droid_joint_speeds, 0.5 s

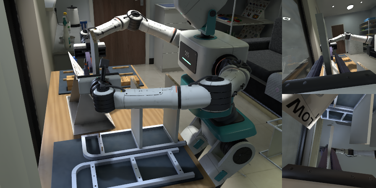R joints 114 19 -120 66 20 54 88, 560 94 330, -5 97 -23, -100 -5 0, 12. L joints 105 51 -109 70 13 71 86, 558 145 347, 5 -100 0, -100 -5 0, 50. Torso joints 254. Base. Camera 588 1061 675, -19 -88 -43, -98 21 0

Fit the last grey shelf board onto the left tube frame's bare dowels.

[0.00, 0.00, 0.00, 0.00, 0.00, 0.00, 0.00, 1.00, 0.00, 0.00, -0.01, 0.01, 0.01, -0.01, 0.00, 0.92, 0.001, 0.000, 0.000, 0.000]
